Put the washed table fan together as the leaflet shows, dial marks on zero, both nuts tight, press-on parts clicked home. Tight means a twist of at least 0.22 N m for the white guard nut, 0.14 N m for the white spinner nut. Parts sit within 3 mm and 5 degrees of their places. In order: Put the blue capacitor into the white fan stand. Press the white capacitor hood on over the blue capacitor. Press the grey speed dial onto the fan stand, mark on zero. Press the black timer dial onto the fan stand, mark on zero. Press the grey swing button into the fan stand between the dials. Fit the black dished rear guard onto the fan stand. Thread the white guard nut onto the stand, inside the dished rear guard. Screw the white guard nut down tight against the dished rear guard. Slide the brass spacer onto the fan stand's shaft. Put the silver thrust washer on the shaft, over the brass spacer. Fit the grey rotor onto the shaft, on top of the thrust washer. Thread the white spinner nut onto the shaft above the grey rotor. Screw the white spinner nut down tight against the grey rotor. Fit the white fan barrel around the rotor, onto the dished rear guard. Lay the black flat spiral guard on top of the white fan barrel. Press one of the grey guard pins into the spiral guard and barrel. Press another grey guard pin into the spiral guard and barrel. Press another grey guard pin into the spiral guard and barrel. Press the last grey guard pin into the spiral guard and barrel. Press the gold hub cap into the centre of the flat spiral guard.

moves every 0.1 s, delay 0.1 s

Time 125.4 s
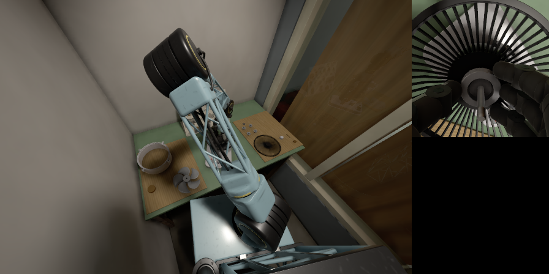C551 R524689405501600499572499430046t500465676i530523677m500534679r470524677e482537337

R501500500500451500500t500499500i500502500r500502500
R501500500500449500500t500499500m500501500
R500500499500449500500t500497500i500504500m500503500r500504500
R500500499499448500500t500494500i500510501m500506500r500509501e525489503
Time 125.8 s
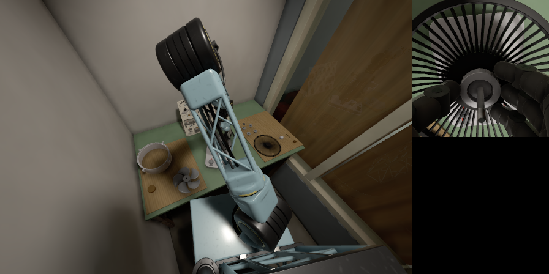C551 R524689405502600499599498485050t500463676i530525677m500536679r470525677e490532338

R500500500499449500500t500492500i500513501m500507500r500513501
R500500500500449500500t500496500i500511501m500503500
R500500500500449501500t500499499i500507500m500500499
R501500499500449501500r500503500
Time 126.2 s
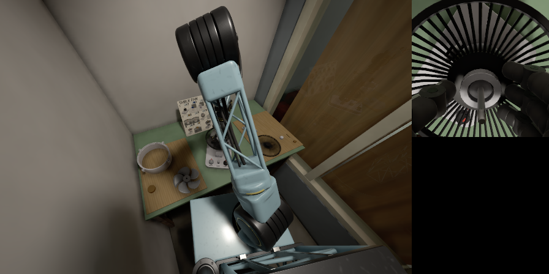C551 R524690405503600500583498555062t500457676i530536678m500542679r470536678e501528339

R501500500500449500500i500502500
R500500500500449500500t500501500m500499500e523494503
R500500500499449500500
R500501500499450500500
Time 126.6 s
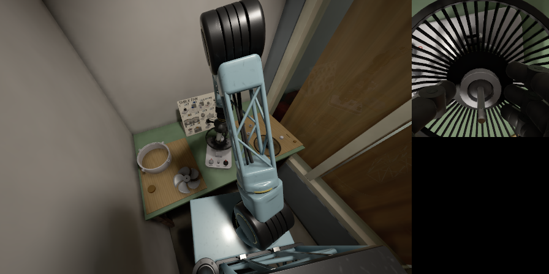C551 R524690405502600501524498597059t500458676i530539678m500540678r470539678e512525340

R501500501500450500500
R501500500500449501500
R500500500500449500500
R500500501500449500500
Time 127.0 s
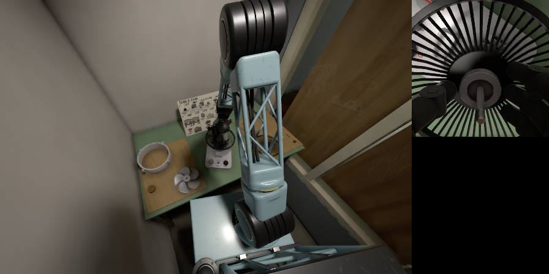C551 R524690405501600502453499588058t500458676i530539678m500539678r470539678e523523342

R500500501500449500500
R500500500499450500500
R500501500499450500500
R499501500500449500500e523501505
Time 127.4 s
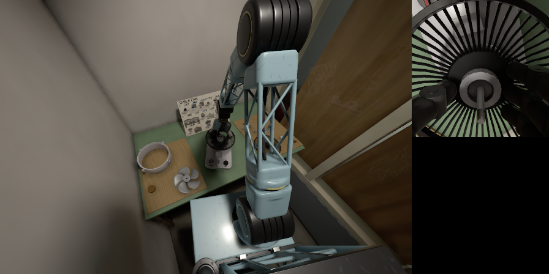C551 R524690405500600502406500534058t500458676i530539678m500539678r470539678e533523343

R500500500500449501500
R501500500499449501500
R501500500500450500500
R500501500500450500500
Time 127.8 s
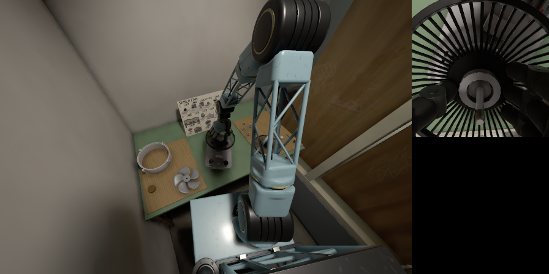C551 R524690405499600500407499463058t500458676i530539678m500539678r470539678e543524346

R499500499500449500500e521505504
R500500500500452500500t500502500i500499500m500498500r500498500
R500500500500470500500t500505500i500495500m500495500r500495500
R500500500500489500500t500508500i500492500m500492500r500492500
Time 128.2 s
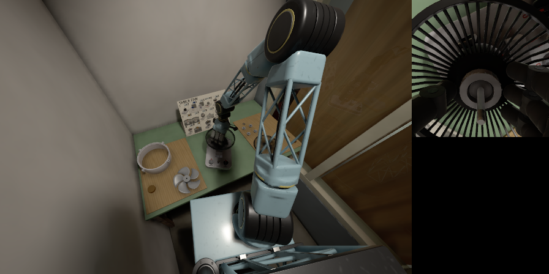C551 R524690405499600500455499411057t500458676i530539678m500539678r470539678e552525347

Rt500511500i500489500m500490500r500490500
Rt500503500i500499500m500499500r500499500
R500500500t500504499i500501500m500498500r500500499
Rt500507497i500501499m500496498r500500499
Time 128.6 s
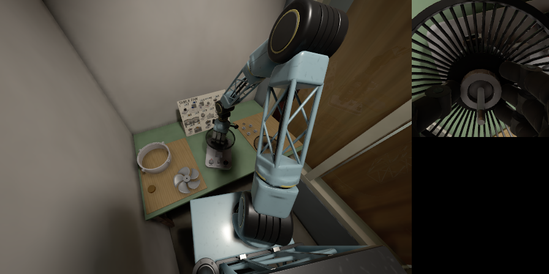C551 R524690405499600500464499407047t500465676i530530678m500535679r470530678e553525347

hold
R500500499500503500500t500510497i500496499m500492498r500496499
R500500499500520500500t500509498r500496500
R500500499500539500500i500497500
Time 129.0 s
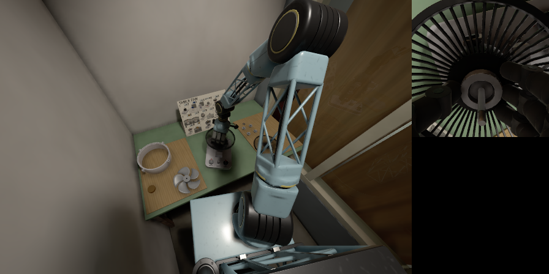C551 R524691405499600500463499407046t500466675i530531677m500535678r470530677e553525347

R500500499500550500500
R500500499500552500500
R499500499500552500500
R499500499500552500500
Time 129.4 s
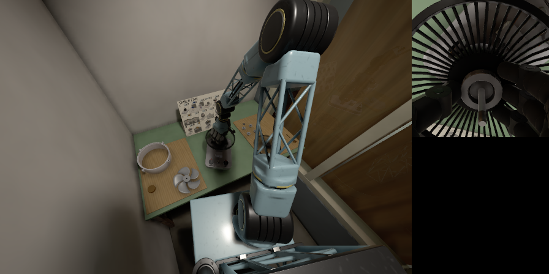C551 R524691405499600500416499446046t500466675i530529677m500535678r470527677e546524346

R499500499500552500500e472497495
R499500500500552500500
R499500500500552500500
R499500500501552500500
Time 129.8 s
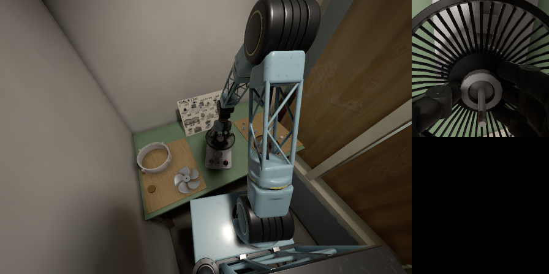C551 R525691405499600501401499517046t500466675i530528677m500535678r470527677e535523345

R499500500501552499500
R499500500500551499500
R499500501500551500500
R499500501500552500500
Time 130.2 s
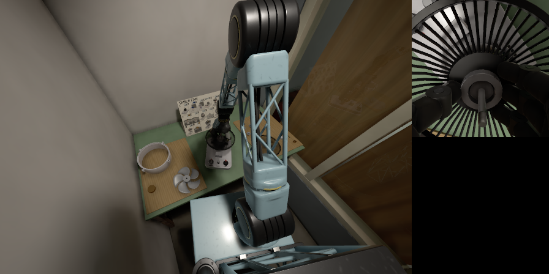C551 R525691405501600501438499578046t500466675i530528677m500535678r470527677e525523343

R499500501501552500500
R499500501500552500500e470505496
R500500501500552500500
R500500501500552500500i500499500m500491499r500499500
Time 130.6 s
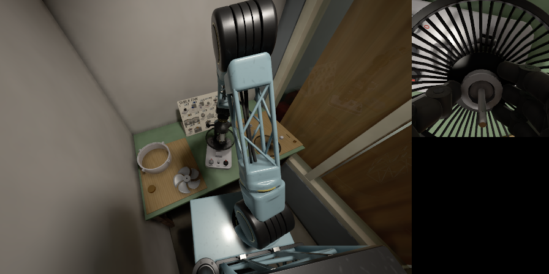C551 R524691405501600501506499600046t500466675i530528677m500535678r470527677e515525342

R500500501501552499500t500509498
R500500501500552499500
R500500501500551500500
R501501501500551500500
